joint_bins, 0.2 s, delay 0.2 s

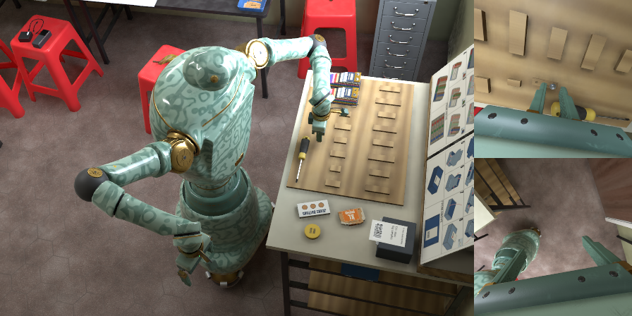R joints 36 126 -32 124 140 -84 36, 317 -474 228, 0 0 -100, 0 -100 0, 110. L joints 50 60 -56 133 105 -119 -59, 364 255 43, 0 0 -100, 28 -96 0, 26. Torso joints 258. Base. Camera 871 -901 1701, -36 45 -82, 85 51 -9

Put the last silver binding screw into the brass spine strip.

128 128 128 128 128 128 128 255 128 128 128 128 128 128 128 59 128 128 128 128
